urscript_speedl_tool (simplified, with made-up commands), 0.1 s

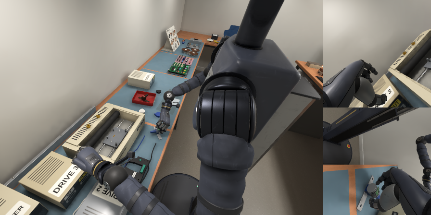R 51 728 660, -51 84 -20, 36 0 -93, 25, tips 15 19 125, 15 74 125, 6 43 74, -10 41 66, -21 39 59. L -255 584 339, -51 82 25, 64 56 -52, 40, tips 15 -9 124, 15 -84 126, 6 -44 74, -10 -40 66, -22 -39 60. Base. Camera 764, 6 63 77, 100 -10 0

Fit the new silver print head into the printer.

right: speedl(in_tool([0.005, 0.003, 0.013, 0.00, 0.00, 0.00]), a=5)
right: rq_move(204)
right: set_thumb([0.000, 0.013, 0.000])
right: set_index([0.001, -0.013, 0.000])
right: set_middle([0.000, 0.000, 0.000])
right: set_ring([0.000, 0.000, 0.000])
right: set_little([0.000, 0.000, 0.000])
left: speedl(in_tool([0.000, 0.000, 0.000, 0.00, 0.00, 0.00]), a=5)
left: rq_move(151)
left: set_thumb([0.000, 0.000, 0.000])
left: set_index([0.000, 0.000, 0.000])
left: set_middle([0.000, 0.000, 0.000])
left: set_ring([0.000, 0.000, 0.000])
left: set_little([0.000, 0.000, 0.000])
set_base([0.000, 0.000, 0.00])
